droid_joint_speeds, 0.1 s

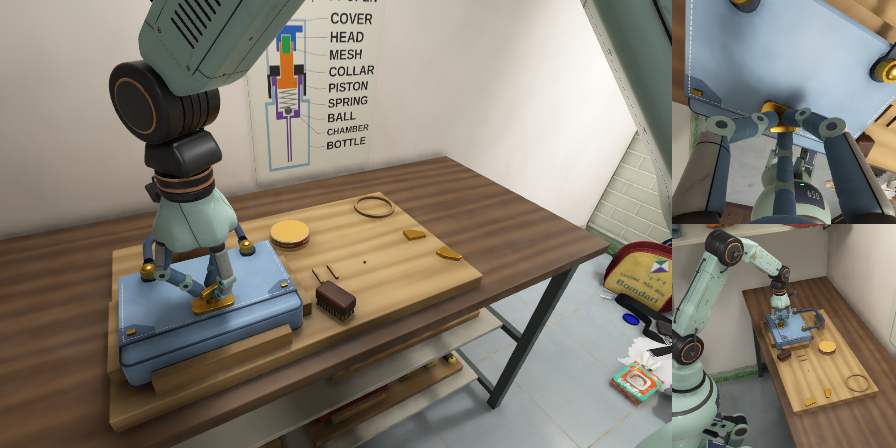R joints -33 24 101 -8 47 133, 396 263 117, -1 0 -100, -10 -99 1, 10, tips 0 -16 144, 10 1 145, -12 8 147. Torso joints 201. Base. Camera 12 278 462, 73 -40 -56, -45 -89 4

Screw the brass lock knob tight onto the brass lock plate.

[0.00, 0.00, 0.00, 0.00, 0.00, 0.00, 1.00, 0.000, -0.034, 0.012, 0.165, -0.043, 0.076, -0.129, 0.095, 0.084, 0.000, 0.000, 0.000, 0.00]
